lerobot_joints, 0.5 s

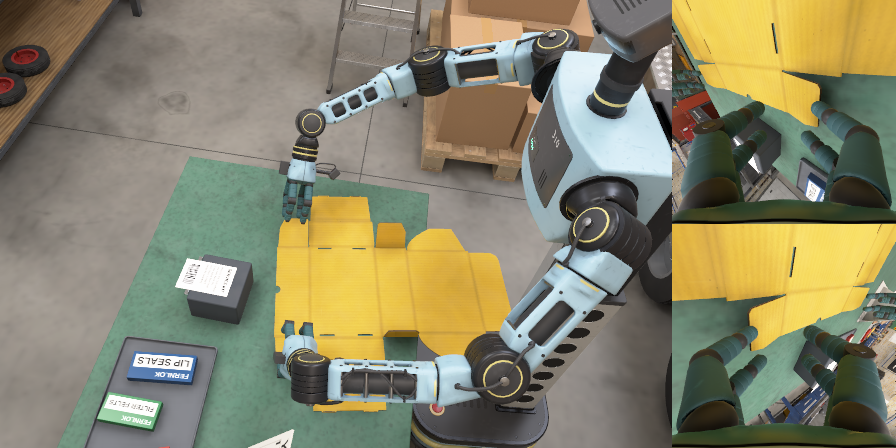R joints 64 22 -80 49 114 -54 -92, 603 -61 66, 10 66 -74, -21 74 63, 47, tips 18 -35 132, 19 28 131, -19 28 131, -19 -28 131. L joints 35 37 -23 60 83 -77 -97, 572 280 65, 21 -63 -75, 6 77 -63, 48, tips 19 36 132, 19 -28 131, -19 -28 131, -19 28 131. Torso joints 800. Base. Camera 511 811 1135, -1 -62 -78, -100 -6 6
{"right_j1.pos": 63.5, "right_j2.pos": 22.2, "right_j3.pos": -79.9, "right_j4.pos": 48.7, "right_j5.pos": 113.6, "right_j6.pos": -54.4, "right_j7.pos": -92.2, "right_grip.pos": 42, "right_thumb_x.pos": 18.4, "right_thumb_y.pos": -35.0, "right_thumb_z.pos": 131.6, "right_index_x.pos": 18.6, "right_index_y.pos": 28.2, "right_index_z.pos": 131.1, "right_middle_x.pos": -18.6, "right_middle_y.pos": 28.2, "right_middle_z.pos": 131.1, "right_ring_x.pos": -18.6, "right_ring_y.pos": -28.1, "right_ring_z.pos": 131.2, "left_j1.pos": 34.6, "left_j2.pos": 36.5, "left_j3.pos": -23.0, "left_j4.pos": 59.6, "left_j5.pos": 83.3, "left_j6.pos": -76.6, "left_j7.pos": -97.1, "left_grip.pos": 43, "left_thumb_x.pos": 19.2, "left_thumb_y.pos": 35.9, "left_thumb_z.pos": 131.7, "left_index_x.pos": 18.6, "left_index_y.pos": -27.9, "left_index_z.pos": 131.4, "left_middle_x.pos": -18.6, "left_middle_y.pos": -27.9, "left_middle_z.pos": 131.4, "left_ring_x.pos": -18.6, "left_ring_y.pos": 28.0, "left_ring_z.pos": 131.2, "t1.pos": 799.5, "forward.pos": 0.0, "left.pos": 0.0, "turn_left.pos": 0.0}

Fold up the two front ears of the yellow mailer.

{"right_j1.pos": 69.9, "right_j2.pos": 24.3, "right_j3.pos": -86.7, "right_j4.pos": 58.4, "right_j5.pos": 103.8, "right_j6.pos": -52.8, "right_j7.pos": -75.5, "right_grip.pos": 30, "right_thumb_x.pos": 18.9, "right_thumb_y.pos": -21.1, "right_thumb_z.pos": 130.0, "right_index_x.pos": 18.6, "right_index_y.pos": 28.4, "right_index_z.pos": 131.1, "right_middle_x.pos": -18.6, "right_middle_y.pos": 28.4, "right_middle_z.pos": 131.1, "right_ring_x.pos": -18.6, "right_ring_y.pos": -28.4, "right_ring_z.pos": 131.1, "left_j1.pos": 34.7, "left_j2.pos": 39.7, "left_j3.pos": -26.2, "left_j4.pos": 70.7, "left_j5.pos": 75.8, "left_j6.pos": -76.4, "left_j7.pos": -84.7, "left_grip.pos": 29, "left_thumb_x.pos": 18.5, "left_thumb_y.pos": 20.8, "left_thumb_z.pos": 130.2, "left_index_x.pos": 18.6, "left_index_y.pos": -28.1, "left_index_z.pos": 131.4, "left_middle_x.pos": -18.6, "left_middle_y.pos": -28.1, "left_middle_z.pos": 131.4, "left_ring_x.pos": -18.6, "left_ring_y.pos": 28.1, "left_ring_z.pos": 131.4, "t1.pos": 799.1, "forward.pos": 0.0, "left.pos": 0.0, "turn_left.pos": 0.0}
